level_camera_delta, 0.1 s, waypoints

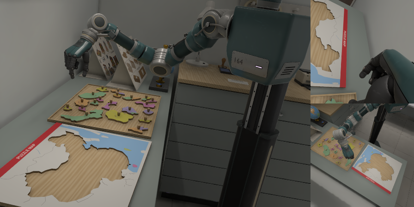R -261 343 1177, 0 100 0, -56 0 -83, 32, tips 15 10 125, 15 70 126, 6 43 74, -10 40 66, -22 39 59. Base. Camera 564, 5 33 94, 99 -14 0

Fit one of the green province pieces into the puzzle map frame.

R502537578501532500485t500513500i500494500m500500500l500500500 B500500500
